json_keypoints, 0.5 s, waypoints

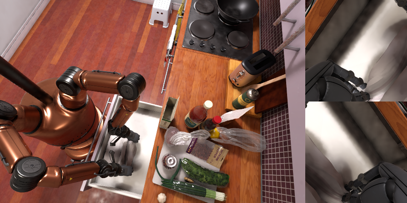R 506 191 751, 0 1 -100, 65 76 1, 1, tips 14 27 105, 22 39 104, 5 42 106, -10 38 103. L 378 302 752, 0 0 -100, -74 -67 0, 0, tips 14 -27 105, 20 -41 105, 2 -39 106, -10 -39 102. Camera 549 261 1833, -29 24 -93, 52 85 6
{"right": {"points": [505.3, 189.9, 871.1, 498.7, 182.9, 751.0, 512.5, 199.1, 751.2], "thumb": [13.5, 26.6, 105.4], "index": [21.7, 39.1, 104.5], "middle": [4.5, 42.0, 105.8], "ring": [-10.5, 38.3, 102.5]}, "left": {"points": [378.4, 301.4, 871.6, 370.7, 295.1, 751.6, 385.8, 308.7, 751.6], "thumb": [13.6, -27.0, 104.7], "index": [20.5, -40.9, 105.1], "middle": [1.9, -39.2, 105.7], "ring": [-10.3, -38.5, 102.4]}}

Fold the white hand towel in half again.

{"right": {"points": [506.3, 186.3, 914.8, 500.1, 179.7, 794.8, 512.6, 195.4, 794.9], "thumb": [14.7, 51.8, 95.3], "index": [16.8, 30.0, 100.4], "middle": [4.1, 35.2, 102.6], "ring": [-10.4, 38.2, 102.5]}, "left": {"points": [382.4, 302.8, 915.1, 374.5, 296.7, 795.1, 390.2, 309.8, 795.2], "thumb": [15.0, -50.2, 95.6], "index": [16.0, -28.9, 99.1], "middle": [3.8, -32.7, 101.8], "ring": [-10.3, -39.0, 102.4]}}
